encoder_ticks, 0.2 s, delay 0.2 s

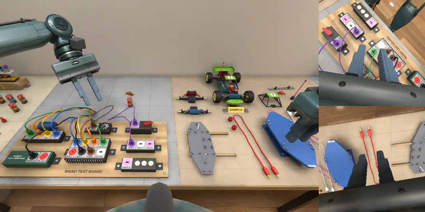R joints 114 80 -103 127 100 -96 42, 334 -328 988, 0 -1 -100, -9 100 -1, 19. L joints 100 40 -104 71 137 -100 70, 462 196 993, -50 -40 -76, -62 79 -1, 24. Torso joints 360. Base. Head 0 43. Camera 112 0 1293, 73 0 -68, 0 -100 0
3350,2962,873,3498,3180,951,2526,19,3183,2500,868,2858,3608,912,2844,24,360,0,0,2048,2048,2538

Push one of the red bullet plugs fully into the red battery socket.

3218,2986,807,3519,3038,1086,2528,19,3182,2500,868,2858,3608,912,2844,24,360,0,0,2048,2048,2538
